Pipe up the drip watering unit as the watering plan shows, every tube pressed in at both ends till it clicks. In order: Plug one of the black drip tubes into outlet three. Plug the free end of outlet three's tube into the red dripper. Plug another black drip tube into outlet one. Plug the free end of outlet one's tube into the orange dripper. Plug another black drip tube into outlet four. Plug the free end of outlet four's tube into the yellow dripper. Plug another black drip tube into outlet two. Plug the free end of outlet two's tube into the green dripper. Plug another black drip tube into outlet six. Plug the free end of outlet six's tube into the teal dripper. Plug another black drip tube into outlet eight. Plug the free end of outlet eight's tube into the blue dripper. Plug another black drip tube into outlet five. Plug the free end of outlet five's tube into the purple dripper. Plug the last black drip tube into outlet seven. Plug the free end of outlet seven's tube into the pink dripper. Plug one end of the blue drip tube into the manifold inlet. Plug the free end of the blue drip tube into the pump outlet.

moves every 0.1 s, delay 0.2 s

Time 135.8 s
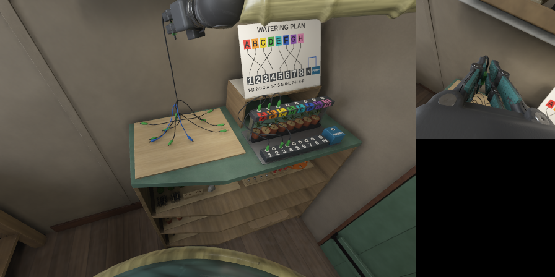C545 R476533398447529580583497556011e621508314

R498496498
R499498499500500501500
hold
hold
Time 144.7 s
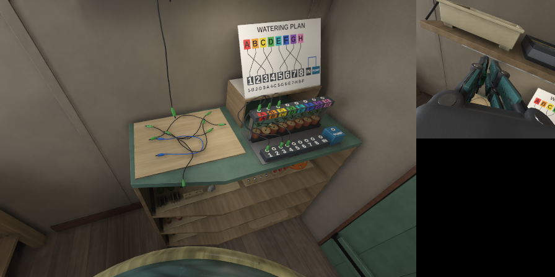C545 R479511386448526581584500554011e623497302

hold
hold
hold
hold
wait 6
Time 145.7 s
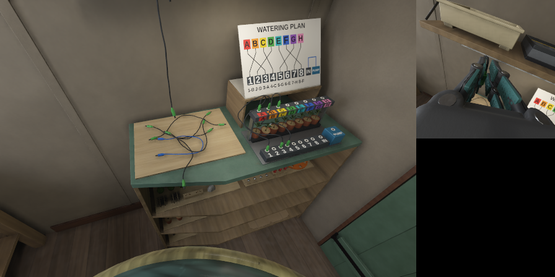C545 R479511386448526581584500554011e623497302

hold
hold
hold
hold
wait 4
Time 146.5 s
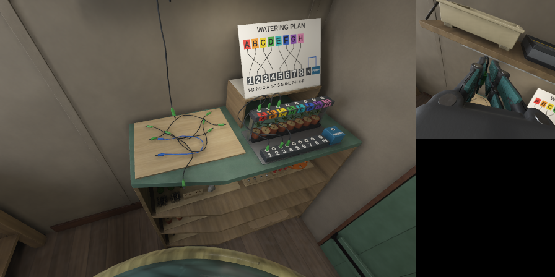C545 R479511386448526581584500554011e623497302

hold
hold
hold
hold
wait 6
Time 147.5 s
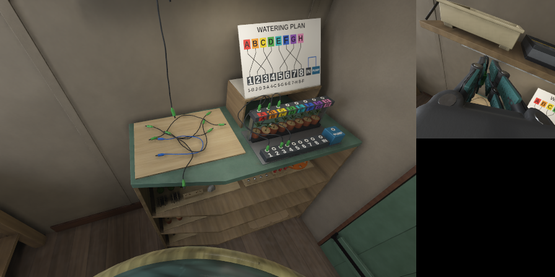C545 R479511386448526581584500554011e623497302

hold
hold
hold
hold
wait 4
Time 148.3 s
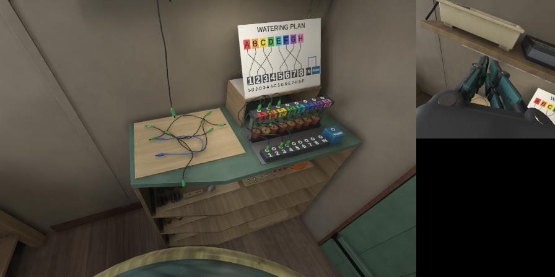C545 R479511386448526581584500554011e623497302

hold
hold
hold
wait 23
R508513500
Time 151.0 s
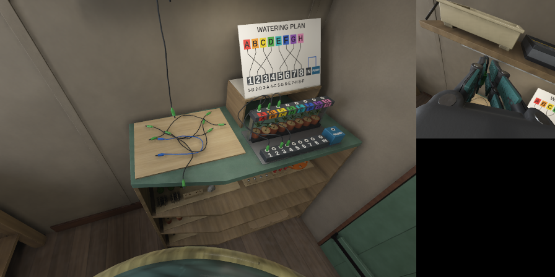C545 R479511386448526581584500554011e623497302

R518528500
R526538501
R529543501
R529546500e530536502
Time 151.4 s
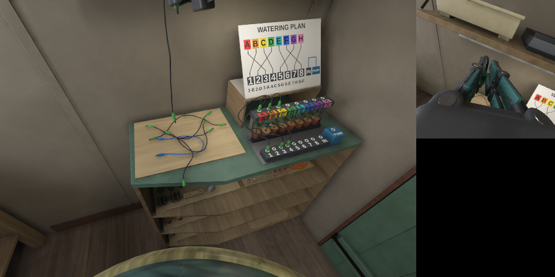C545 R487524386448526581584500554011e630504302

R529546500
R529546501
R530546500
R530546500
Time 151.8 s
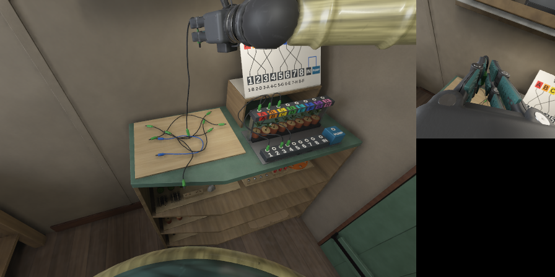C545 R499541386448526581584500554011e643519302

R531544501
R536540504
R542534505
R547527507
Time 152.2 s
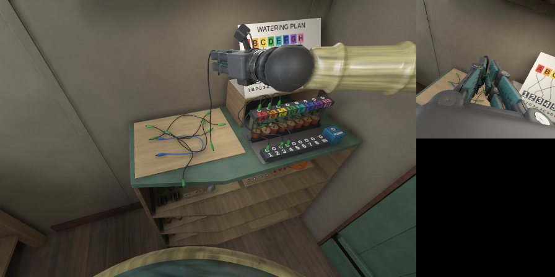C545 R516563387448526581584500554011e656535298

R548523508
R547524505501501500500
R544529500
R538536492502502501500
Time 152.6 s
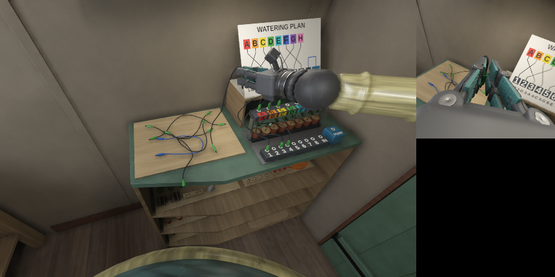C545 R534572389448525581584500554011e668547284

R533540486503503501500
R529542483504503501500
R526544482504503502500
R526545484504503502500e512538470
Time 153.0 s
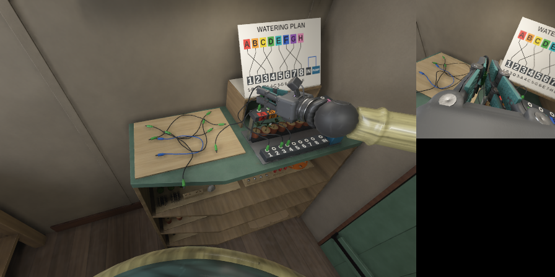C545 R549589384450521584586499551011e678565270

R526546487504504502500e509526473
R524548489505504503500e507520478
R523547491505504503500
R521545495505504502500e503524486
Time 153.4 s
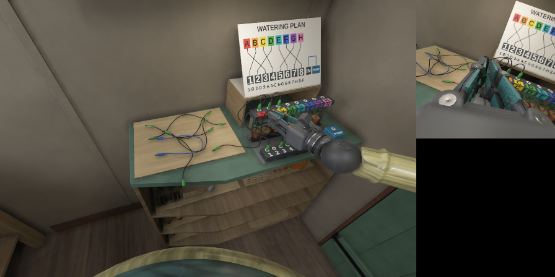C545 R561608378454513588589499546011e682578258

R519543498505504502500e501522492
R516538505505504502500
R513535512505504502500
R509527519504503502500
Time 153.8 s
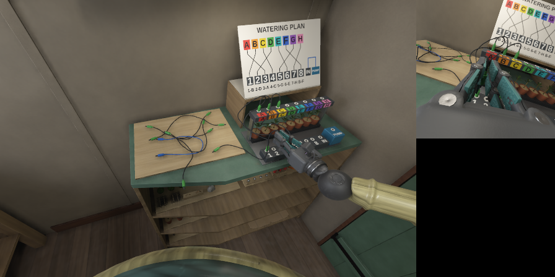C545 R570630378460504592592500540011e683589254

R505519522503502501500
R502512518
R501507511500501500500
R500503505500501500500
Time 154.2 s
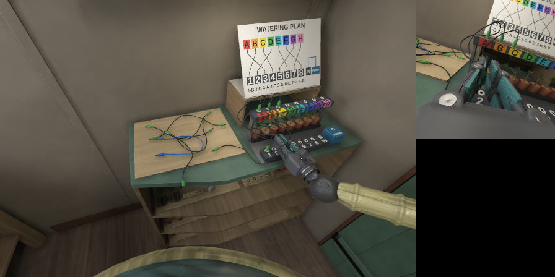C545 R572638386462500593593500538011e681596260

R500501502
hold
hold
hold
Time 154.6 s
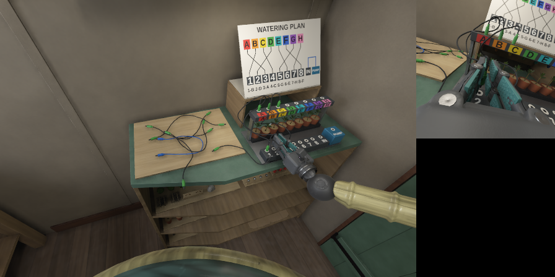C545 R573638387463500593593500537011e680596261

hold
R500500500
R500505501
R501510501500500501500
R501510501
R500507500
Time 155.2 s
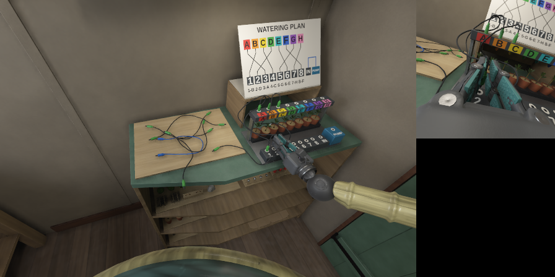C545 R573641388463500593593501537011e680597261

R499505500
R499505500
R500506500
R499508501
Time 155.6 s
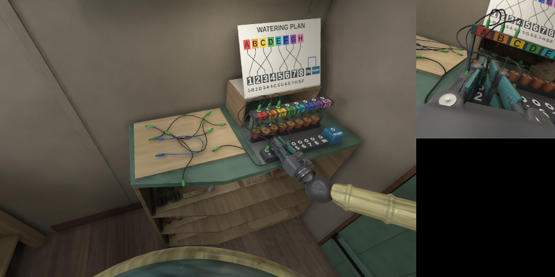C545 R573643388463500593593500537011e680599262

R499508500
R499509500
R499510501
R499510501
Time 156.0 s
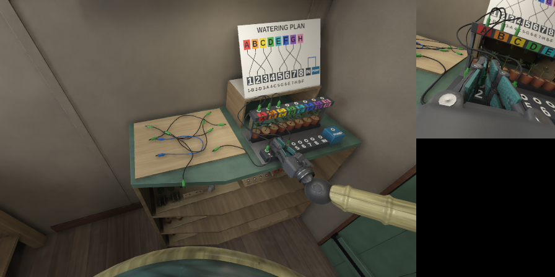C545 R573645388463499593593500537011e679600263

hold
hold
R499502500
R499498499
hold
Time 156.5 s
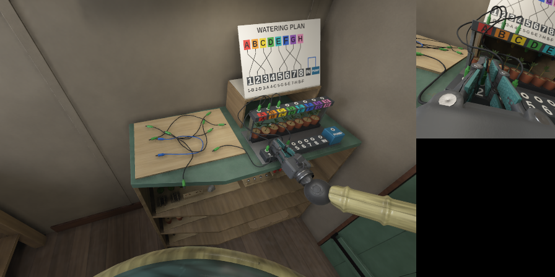C545 R573646388463499593593500537011e679600263

hold
R498498499501500500511
R499499499
R499499499
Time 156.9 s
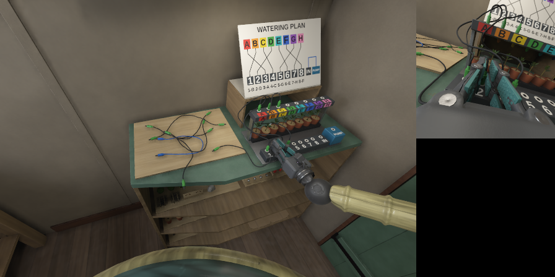C545 R573645387463500593593500537011e679599262

hold
hold
hold
hold
R504498488495500501500
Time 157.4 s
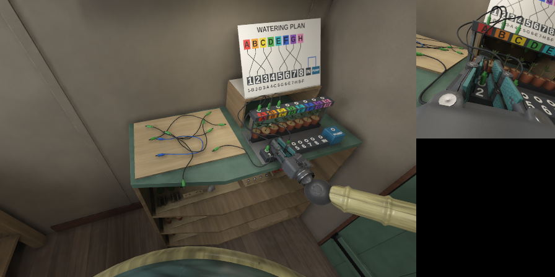C545 R573645387463499593593500537022e679600262

R509495476489501503500
R505491474485502505500
R495487480484503506500
R486486487483504506500
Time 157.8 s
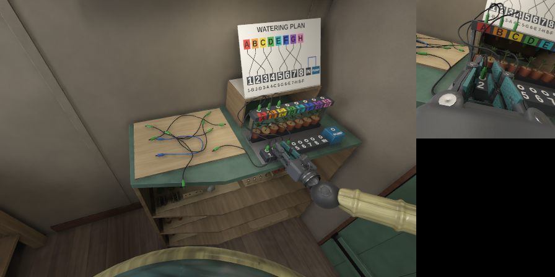C545 R575643380464510593593509535022e682594255

R482485490482504505500
R479485491482504505500
R478484492482505505500
R477485494482505505500
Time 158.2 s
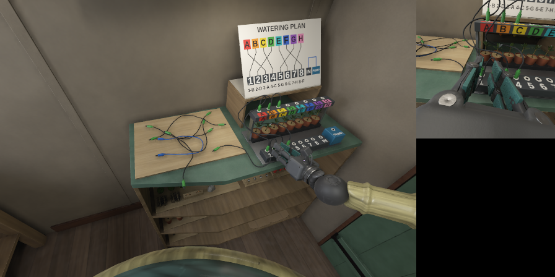C545 R567636374468534589593527523022e682583258

R476486496482505505500
R475487498483506505500
R475489500483507504505
R475492503483508504500
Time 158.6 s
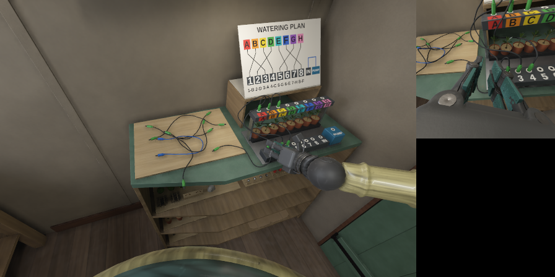C545 R557630372472553580592539506022e678571271

R475494505483508503509
R475497507483509503500
R475499510484510502512e472480543
R475502513484510501500
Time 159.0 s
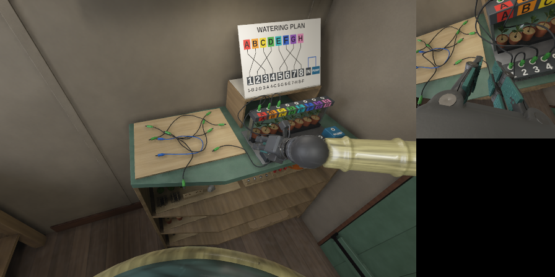C545 R548629374478569569590542487031e668559289

R475504515484510501505
R476506516485511501500
R476507517485511501506
R476507517485511500500
